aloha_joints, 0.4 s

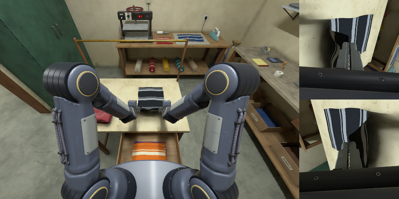R joints -25 41 -10 125 39 -34 -121, 509 -98 972, 72 3 -69, -69 0 -72, 2. L joints -29 42 -15 125 36 -32 -116, 509 102 971, 72 -2 -69, 69 0 72, 2. Torso joints 590. Base. Head 0 50. Camera 50 0 1600, 64 0 -77, 0 -100 0
[-0.502, 0.730, -0.254, 2.181, 0.624, -0.556, -2.026, 0.02, -0.434, 0.723, -0.166, 2.178, 0.672, -0.590, -2.106, 0.02, 0.590, 0.000, 0.000, 0.000, 0.000, 0.872]

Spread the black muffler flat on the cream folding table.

[-0.430, 0.860, -0.172, 2.273, 0.579, -0.669, -1.926, 0.00, -0.373, 0.855, -0.099, 2.267, 0.622, -0.698, -2.004, 0.00, 0.591, 0.000, 0.000, 0.000, 0.002, 0.871]
